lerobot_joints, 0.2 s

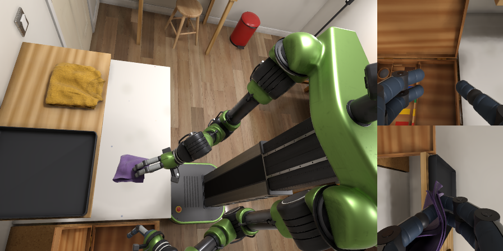R joints -41 4 134 -11 -107 17, 505 51 1238, 90 30 -31, 31 7 95, 0, tips 0 -9 146, 12 7 147, -12 8 147. L joints 24 -3 126 51 -102 68, 518 289 1119, 64 2 -77, -5 -100 -7, 40, tips 0 29 145, 12 -28 146, -12 -28 147. Torso joints 777. Base. Camera 535 216 2041, -24 -40 -89, -97 3 25
{"right_j1.pos": -40.8, "right_j2.pos": 3.7, "right_j3.pos": 134.0, "right_j4.pos": -11.2, "right_j5.pos": -107.1, "right_j6.pos": 17.3, "right_grip.pos": 0, "right_thumb_x.pos": 0.0, "right_thumb_y.pos": -9.2, "right_thumb_z.pos": 145.7, "right_index_x.pos": 11.5, "right_index_y.pos": 6.5, "right_index_z.pos": 147.2, "right_middle_x.pos": -11.5, "right_middle_y.pos": 8.0, "right_middle_z.pos": 147.4, "left_j1.pos": 24.0, "left_j2.pos": -3.1, "left_j3.pos": 126.0, "left_j4.pos": 50.5, "left_j5.pos": -101.9, "left_j6.pos": 67.5, "left_grip.pos": 32, "left_thumb_x.pos": 0.0, "left_thumb_y.pos": 29.0, "left_thumb_z.pos": 145.4, "left_index_x.pos": 11.5, "left_index_y.pos": -28.0, "left_index_z.pos": 146.1, "left_middle_x.pos": -11.5, "left_middle_y.pos": -27.9, "left_middle_z.pos": 146.9, "t1.pos": 777.4, "forward.pos": 0.0, "left.pos": 0.0, "turn_left.pos": 0.0}

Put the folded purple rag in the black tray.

{"right_j1.pos": -38.0, "right_j2.pos": 9.4, "right_j3.pos": 131.9, "right_j4.pos": -12.3, "right_j5.pos": -108.7, "right_j6.pos": 12.8, "right_grip.pos": 0, "right_thumb_x.pos": 0.0, "right_thumb_y.pos": 22.0, "right_thumb_z.pos": 126.2, "right_index_x.pos": 11.5, "right_index_y.pos": -18.1, "right_index_z.pos": 132.9, "right_middle_x.pos": -11.5, "right_middle_y.pos": -17.9, "right_middle_z.pos": 132.7, "left_j1.pos": 24.0, "left_j2.pos": -3.1, "left_j3.pos": 125.9, "left_j4.pos": 50.6, "left_j5.pos": -101.9, "left_j6.pos": 67.5, "left_grip.pos": 32, "left_thumb_x.pos": 0.0, "left_thumb_y.pos": 29.3, "left_thumb_z.pos": 145.4, "left_index_x.pos": 11.5, "left_index_y.pos": -28.4, "left_index_z.pos": 146.1, "left_middle_x.pos": -11.5, "left_middle_y.pos": -28.2, "left_middle_z.pos": 146.1, "t1.pos": 777.4, "forward.pos": 0.0, "left.pos": -0.2, "turn_left.pos": 0.0}
